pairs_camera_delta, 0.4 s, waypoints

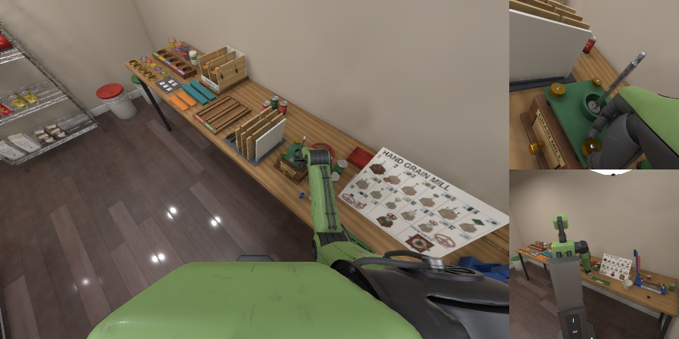R 223 -25 810, -2 52 85, 23 -83 51, 7, tips 7 31 123, 19 61 125, 7 45 63, -10 43 56. Base. Head 0 58. Camera 803, 0 -53 -85

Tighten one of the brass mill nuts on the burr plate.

position x=+3 y=+1 z=-1 rotation rx=+3.1 ry=-0.3 rz=+17.1 grip=-7 thumb thumb_x=+19 thumb_y=+33 thumb_z=-15 index index_x=+3 index_y=-28 index_z=-14 middle middle_x=+0 middle_y=+0 middle_z=+0 ring ring_x=+0 ring_y=+0 ring_z=+0 | base forward=+0 left=+0 turn_left=+0.0
